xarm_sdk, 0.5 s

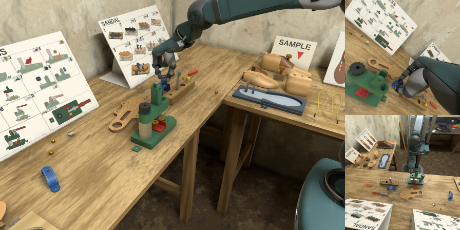R 632 -62 183, 0 0 -100, 99 -13 0, 7, tips 16 31 123, 16 61 124, 7 45 62. Base. Camera 217 602 554, 41 -73 -55, -86 -51 3
arm.set_servo_cartesian([632.2, -61.8, 183.1, 179.8, 0.1, 82.4])
arm.set_gripper_position(59)
arm.move_thumb(15.6, 31.2, 123.1)
arm.move_index(15.7, 60.8, 124.0)
arm.move_middle(6.6, 44.8, 62.3)
base.move(0.0, 0.0, 0.0)

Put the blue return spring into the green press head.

arm.set_servo_cartesian([628.8, -46.2, 153.1, 179.8, 0.1, 83.9])
arm.set_gripper_position(0)
arm.move_thumb(16.7, 46.3, 118.2)
arm.move_index(18.1, 46.5, 119.0)
arm.move_middle(6.6, 44.8, 62.2)
